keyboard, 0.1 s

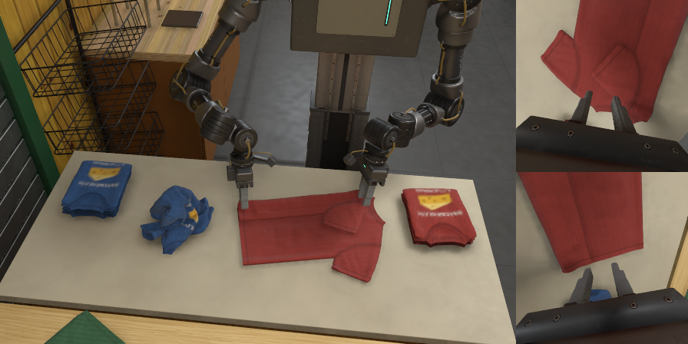R -47 1104 1032, 1 96 -29, 14 -29 -95, 35. L 308 1103 1042, -13 96 -26, -13 24 96, 35. Base. Camera 1205, 0 69 72, 100 0 0

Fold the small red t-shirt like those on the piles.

R> d1 f1 s12 i2 x4 L> a3 f1 s18 x4
